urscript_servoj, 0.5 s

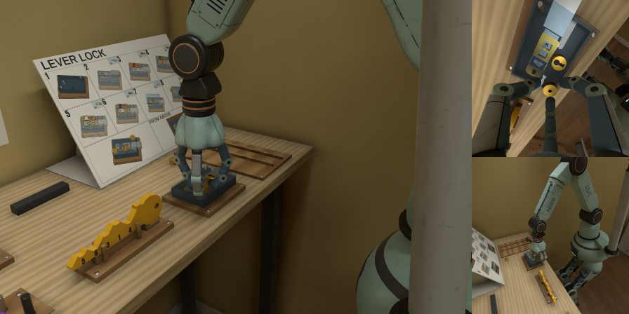R joints -19 20 121 -4 32 -169, 372 136 54, 0 0 -100, -98 -20 0, 36, tips 0 -26 147, 22 13 147, -22 13 147. Torso joints 278. Base. Camera -184 575 442, 66 -63 -42, -69 -72 0
servoj([-0.3339, 0.3462, 2.1104, -0.0758, 0.5572, -2.9444])
rq_move(191)
set_thumb([0.000, -0.026, 0.147])
set_index([0.022, 0.013, 0.147])
set_middle([-0.022, 0.013, 0.147])
set_torso([0.278])
set_base([0.000, 0.000, 0.0000])

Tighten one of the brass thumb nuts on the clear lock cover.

servoj([-0.3341, 0.3427, 2.1154, -0.0780, 0.5527, -2.3741])
rq_move(247)
set_thumb([0.000, -0.008, 0.141])
set_index([0.002, 0.002, 0.139])
set_middle([-0.002, 0.001, 0.138])
set_base([0.000, 0.000, -0.0001])
